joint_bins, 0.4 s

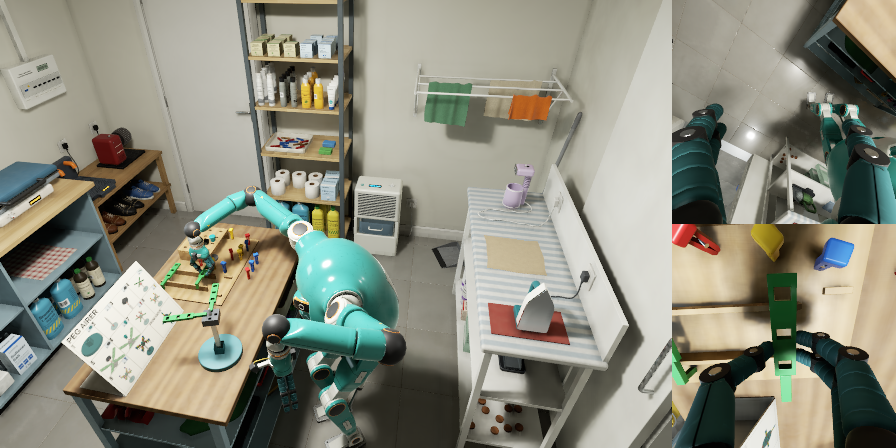R joints 101 93 -86 95 -78 79 55, 492 -431 907, -1 0 -100, -85 53 1, 19, tips 0 -18 145, 12 19 146, -12 18 147. L joints 69 126 -24 112 -52 102 -66, 321 420 1130, 0 0 -100, 0 -100 0, 126, tips 0 75 145, 12 -74 147, -12 -74 147. Torso joints 422. Base. Camera 418 1154 2201, -28 -77 -58, -94 35 -2

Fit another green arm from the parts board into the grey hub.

161 127 143 121 139 173 111 9 128 127 129 128 129 128 128 129 128 128 128 129 127 128 129 128 255 128 128 128 128 128 128 128 128 128 127 128 128 128
